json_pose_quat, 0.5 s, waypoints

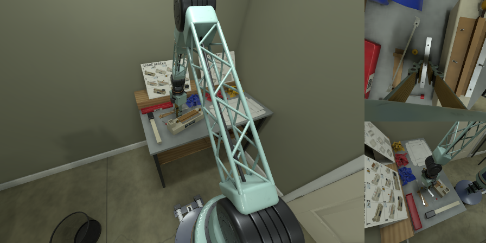R 837 -99 24, 0 0 -100, -96 -27 0, 15. Camera 55 180 792, 65 -26 -71, -37 -93 0
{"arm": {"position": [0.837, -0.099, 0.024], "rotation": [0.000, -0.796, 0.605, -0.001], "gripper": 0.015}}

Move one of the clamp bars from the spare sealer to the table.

{"arm": {"position": [0.838, -0.099, 0.024], "gripper": 0.030}}
